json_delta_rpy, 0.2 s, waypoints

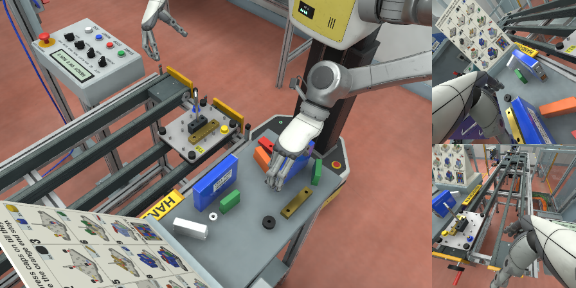R 564 -228 173, -25 46 -85, 96 -1 -29, 104, tips 9 -10 133, 25 112 135, 7 113 135, -11 113 131. L 598 313 123, -1 13 -99, -100 -8 0, 104, tips 8 15 130, 25 -114 134, 6 -118 132, -12 -119 129. Base. Camera 1049 573 815, -41 -48 -78, -77 64 0

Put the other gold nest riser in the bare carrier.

{"right": {"position": {"x": 0.1, "y": 0.7, "z": -0.1}, "rotation": {"roll": -0.1, "pitch": 0.0, "yaw": 0.0}}, "left": {"position": {"x": -4.4, "y": 36.6, "z": -24.7}, "rotation": {"roll": 2.1, "pitch": 0.2, "yaw": 0.0}, "thumb": {"thumb_x": -0.1, "thumb_y": 0.0, "thumb_z": 0.0}, "index": {"index_x": 0.4, "index_y": -4.3, "index_z": -2.5}, "middle": {"middle_x": -0.1, "middle_y": 0.1, "middle_z": 0.0}, "ring": {"ring_x": -0.1, "ring_y": 0.1, "ring_z": 0.1}}}
